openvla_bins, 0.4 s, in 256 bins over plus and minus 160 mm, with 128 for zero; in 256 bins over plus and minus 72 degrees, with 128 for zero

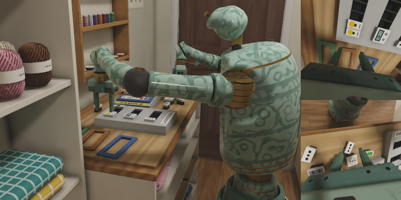R 155 -50 1602, -5 100 -8, -18 -9 -98, 48. L -188 33 1275, 0 95 30, 95 9 -29, 53. Base. Camera 532, 0 -95 -31

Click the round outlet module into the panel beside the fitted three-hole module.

110 132 112 134 129 125 111 128 128 128 128 128 128 122 128 128 128
